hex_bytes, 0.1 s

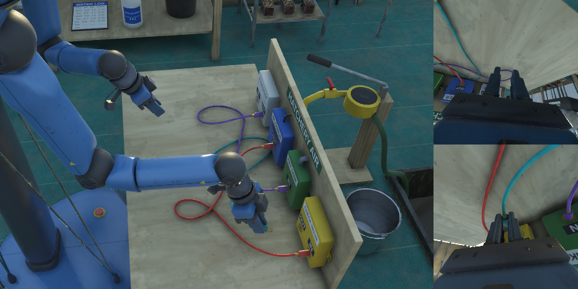R 156 1003 617, 40 91 -10, 28 -2 96, 14. L -135 946 980, 46 86 20, -39 0 92, 25. Base. Camera 1864, 3 75 66, 100 -5 0

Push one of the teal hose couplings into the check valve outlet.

78B80583C7787F86A4FFF800800800800800800BBE800800800
